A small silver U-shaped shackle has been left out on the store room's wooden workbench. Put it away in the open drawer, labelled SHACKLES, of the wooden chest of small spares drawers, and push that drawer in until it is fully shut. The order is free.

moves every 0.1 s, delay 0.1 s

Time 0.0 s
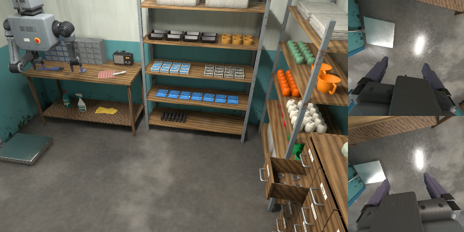C533 R236793910500600500598500481094e267724826 L156771873500600500598500481094e157724783

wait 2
Re504500502
hold
Re506498505
hold
Re506497508
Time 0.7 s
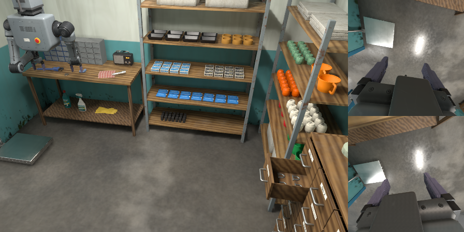C533 R236793910500600500598500481094e269724827 L156771873500600500598500481094e157724783

hold
Re504498506
hold
hold
hold
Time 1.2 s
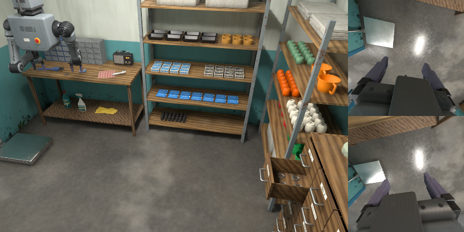C533 R236793910500600500598500481094e271723830 L156771873500600500598500481094e157724783

hold
B500500498
B499501492
B499502483
B498504474
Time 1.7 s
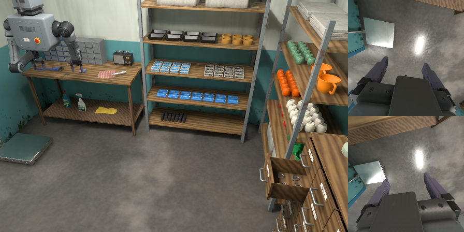C533 R238793909500600500598500479094e272723829 L157771874500600500598500479094e157724783

B497505465
B496506457
B496507449
B496508442
B495509436
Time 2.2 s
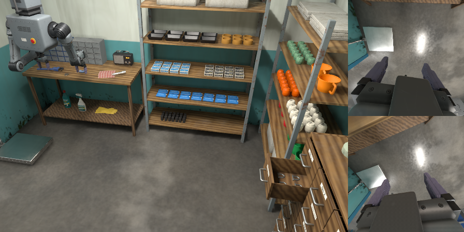C533 R252793903500600500593500464094e273723820 L167771881500600500593500464094e152724791

B494509431
B494510427
B494511424
B494511422
B495511421
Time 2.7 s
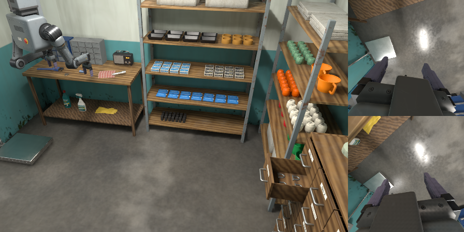C533 R274793888500600500579500439094e271723802 L187771890500600500579500439094e147724807

B495511421
B494510422
B494510425
B494510429
B495509434
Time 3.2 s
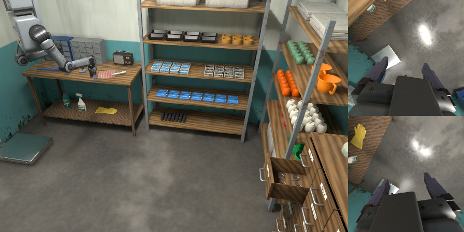C533 R293793864500600500558500418094e264723784 L210771893500600500558500418094e147724826

B496508439
B496508445
B496507452
B496505461
B497504469
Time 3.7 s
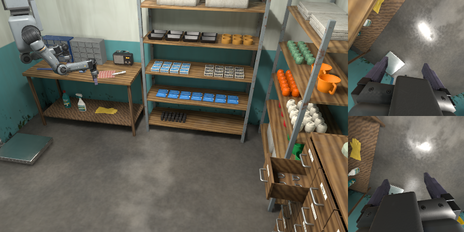C533 R301793845500600500539500408094e255723772 L226771891500600500539500408094e151724840

B498503478
B499502487
hold
hold
B500500500
R500502500 L500502500
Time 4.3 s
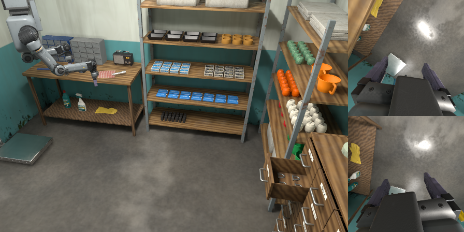C533 R302793840500600500534500406094e252723769 L230771890500600500533500406094e153724843

R500507500e500507500 L500507500e500507500
R500514500e499516500 L500514500e500515500
R499520499e500520500 L500519500e500520500
R500524500e501520500 L500523500e500520500
R501525500e502520500 L500525500e500520500
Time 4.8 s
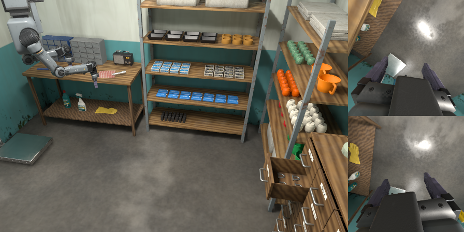C533 R302799840500600500533500406094e252728769 L230777890500600500533500406094e153729843

R500522500e501520500 L500523500e500520500
R500519500e500520500 L500520500e500520500
R500519500e499520500 L500519500e500520500
R500520500e499520500 L500519500e500520500
R499520500e500520500 L500520500e500520500
